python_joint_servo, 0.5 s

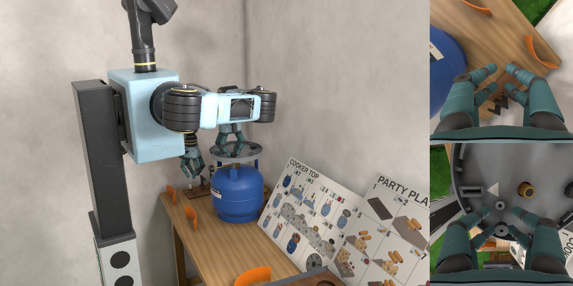R joints 82 -10 -92 75 -98 87 -89, 387 143 998, 1 1 -100, 100 -9 1, 34, tips 19 -25 131, 19 25 131, -19 18 131, -19 -18 130. L joints -25 29 12 121 31 -98 -50, 302 360 846, 0 0 -100, -57 82 0, 12, tips 18 14 131, 19 -14 131, -19 -14 131, -19 14 131. Torso joints 788. Base. Camera -208 -1041 1466, 39 87 -31, 90 -42 -5
right.servo_j([1.424, -0.175, -1.605, 1.315, -1.719, 1.518, -1.551])
right.gripper.move(0.034)
right.move_thumb(0.019, -0.025, 0.131)
right.move_index(0.019, 0.025, 0.131)
right.move_middle(-0.019, 0.018, 0.131)
right.move_ring(-0.019, -0.018, 0.130)
left.servo_j([-0.429, 0.502, 0.207, 2.113, 0.546, -1.715, -0.874])
left.gripper.move(0.012)
left.move_thumb(0.018, 0.014, 0.131)
left.move_index(0.019, -0.014, 0.131)
left.move_middle(-0.019, -0.014, 0.131)
left.move_ring(-0.019, 0.014, 0.131)
torso.move(0.788)
base.move(0.000, 0.000, 0.000)

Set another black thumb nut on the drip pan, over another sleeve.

right.servo_j([1.413, -0.175, -1.617, 1.310, -1.727, 1.506, -1.555])
right.move_middle(-0.019, 0.011, 0.127)
right.move_ring(-0.019, -0.011, 0.127)
left.servo_j([-0.427, 0.502, 0.206, 2.112, 0.546, -1.715, -0.874])
